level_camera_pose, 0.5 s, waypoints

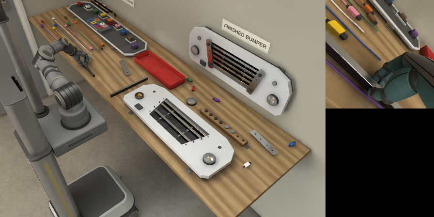R -521 1141 1580, 0 100 0, 81 1 59, 7, tips 13 29 105, 20 49 106, 5 49 105. Base. Camera 1162, 0 70 71, 100 0 0
R370785645500600500581501559007t500500500i500500500m500500500 B500500500

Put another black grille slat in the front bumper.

R381764639500600500580500559000t502514495i499492497m500493497
